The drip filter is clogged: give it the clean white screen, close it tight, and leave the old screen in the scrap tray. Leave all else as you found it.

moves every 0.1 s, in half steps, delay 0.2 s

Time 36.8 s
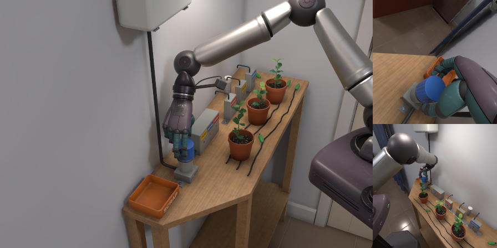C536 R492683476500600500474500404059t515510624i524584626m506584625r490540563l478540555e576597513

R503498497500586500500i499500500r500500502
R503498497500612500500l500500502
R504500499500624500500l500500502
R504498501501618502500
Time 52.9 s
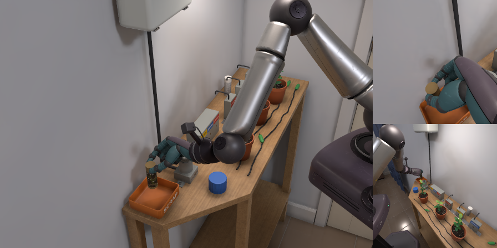C536 R470679453422560482477500597012t515528624i515565625m506545562r490543556l478542551e559591485

R503520497
R503540495
R503558495499500498500
R501556496
R501548497
R502536499t501509498i501491498
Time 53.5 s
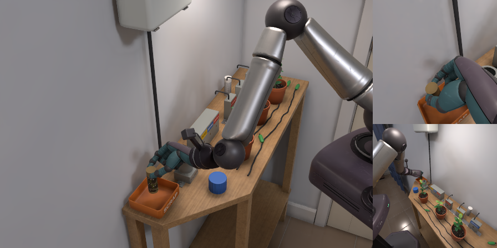C536 R470686452422560482477500597012t515528624i515565625m506545562r490543556l478542551e554596484

R504522499t500503499i500497499
Rt500499500i500501500
Rt500497500i500503500
Rt500495500i500505500
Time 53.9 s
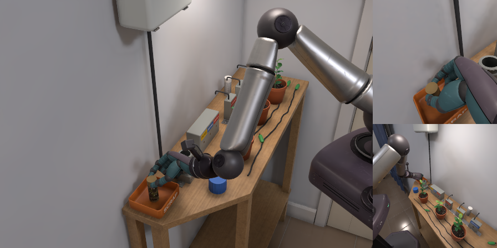C536 R470692452422560482477500597013t515527624i515566625m506545562r490543556l478542551e552600484

Rt500488500i500511500m500499505r500498504l500498504
Rt500491500i500509500m500498507r500499504l500499503
Ri500505500m500499508r500498507l501498506
Rt500499500m500500506
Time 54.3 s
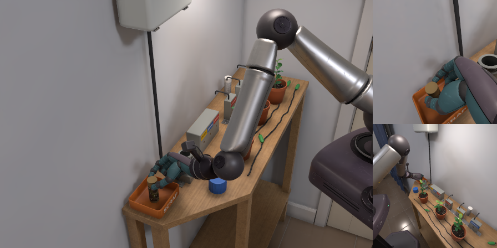C536 R470692452422560482477500597025t515519624i515574625m506544565r490542558l478541552e552600484

Rm500500505r500500504l500500503
Rr500500502l500500502
R502496499r500500502l500500502
hold
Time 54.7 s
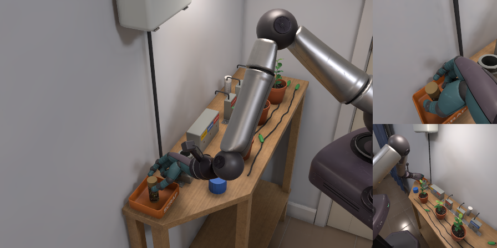C536 R470692452422560482477500597029t515516624i515577625m506544573r490541564l478540557e552600484

hold
Rr500500501
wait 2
R513480502
R525460507500498500500t500504500i500496500
R541432525502496499500t500505500
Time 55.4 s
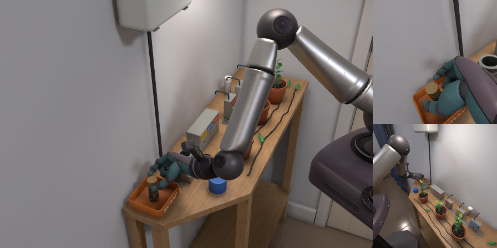C536 R470692452422560482477500597029t515516624i515577625m506543574r490540566l478540559e552599484

R552418546503492497500t500504500
R557414574506490494500t500504500i500496500
R555420594508486491500t500499500i499500500e626412534
R552426605510484491500t500504499i500495499r500500499
